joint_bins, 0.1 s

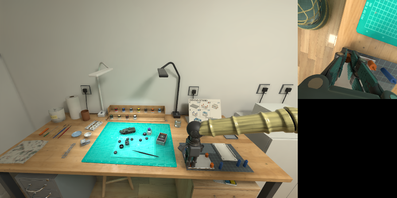R joints 134 59 33 125 -81 -65 -26, 581 -329 48, -2 -1 -100, 98 -19 -1, 13. Torso joints 521. Base. Camera 142 -16 646, 91 -15 -38, -16 -99 0

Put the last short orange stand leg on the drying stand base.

128 128 128 128 128 127 128 65 128 128 128 128
